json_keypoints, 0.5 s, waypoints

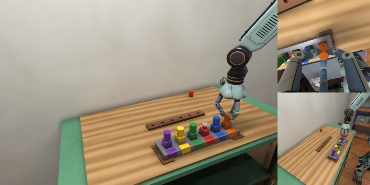R 374 213 956, 1 0 -100, -72 -69 -1, 20, tips 0 -19 146, 16 9 145, -16 9 146. Base. Camera -117 758 1376, 87 -27 -42, -32 -94 -6
{"arm": {"points": [372.2, 213.1, 1075.7, 388.1, 227.2, 955.9, 358.9, 199.2, 955.5], "thumb": [0.0, -18.5, 145.6], "index": [15.8, 9.0, 145.4], "middle": [-15.8, 8.7, 146.0]}, "base": [0.0, 0.0, 0.000]}

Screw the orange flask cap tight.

{"arm": {"points": [373.2, 212.5, 1078.5, 381.2, 235.7, 958.5, 367.6, 188.7, 958.5], "thumb": [0.0, -22.6, 145.1], "index": [19.0, 10.2, 145.6], "middle": [-19.6, 11.4, 145.5]}, "base": [0.0, 0.1, 0.000]}
